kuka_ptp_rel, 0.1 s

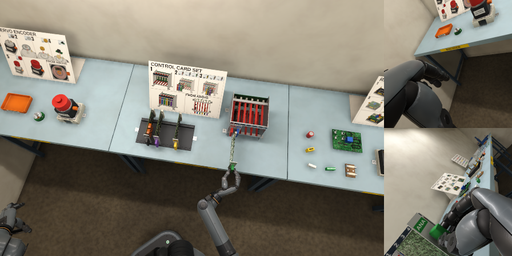R joints -56 30 20 134 125 73 9, 227 -621 125, 73 -68 5, -68 -73 5, 5, tips 17 35 123, 24 57 125, 6 56 124, -13 55 121. L joints 30 76 -19 130 59 -81 52, 546 262 232, 0 0 -100, -100 0 0, 96, tips 17 13 122, 29 -106 123, 6 -107 125, -18 -107 121. Torso joints 677. Base. Camera 104 -305 1368, 32 -21 -93, -55 -83 0

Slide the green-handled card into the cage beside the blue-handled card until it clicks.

R: PTP_REL {A1 -0.49, A2 -0.06, A3 0.40, A4 -1.35, A5 -0.22, A6 -1.15, A7 1.49}
R: GRIP(0.0)
L: PTP_REL {A1 -0.18, A2 0.01, A3 -0.01, A4 0.04, A5 -0.12, A6 0.13, A7 0.02}
SET_torso({t1 1.0})
